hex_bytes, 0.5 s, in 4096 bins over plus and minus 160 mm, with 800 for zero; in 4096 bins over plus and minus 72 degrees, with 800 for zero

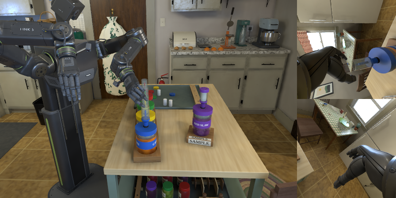R -249 262 686, 0 100 0, 32 0 -95, 81, tips 13 -10 103, 18 89 104, 3 90 105, -11 90 102, -24 88 86. L -25 345 778, 72 68 -15, 15 5 99, 37, tips 13 -5 104, 13 -73 106, 5 -37 62, -9 -34 56, -18 -33 50. Base. Camera 1447, -1 39 92, 100 2 0

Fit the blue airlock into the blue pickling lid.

8008008008008008000008008008008008008008008008008008008008008008007C77FC7E37CAA1E7968BB800800800800800800800800800800800800800800800800800800
